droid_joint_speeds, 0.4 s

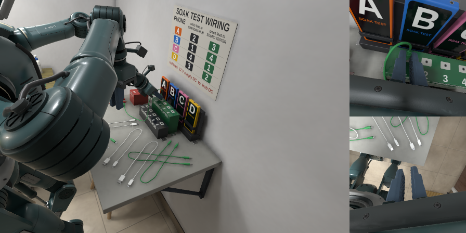R joints 130 59 -96 123 -60 99 -139, 331 -215 313, 6 3 -100, 44 -90 0, 13. L joints 106 18 -126 90 -133 51 -81, 641 88 127, 76 0 -64, 0 -100 0, 8. Torso joints 412. Base. Camera 192 -689 606, 49 68 -55, 85 -51 14

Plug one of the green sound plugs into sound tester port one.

[-0.06, -0.12, -0.02, -0.04, -0.01, -0.05, 0.09, 0.64, 0.00, 0.00, 0.00, 0.00, 0.01, 0.00, -0.01, 0.79, 0.001, 0.000, 0.000, 0.000]
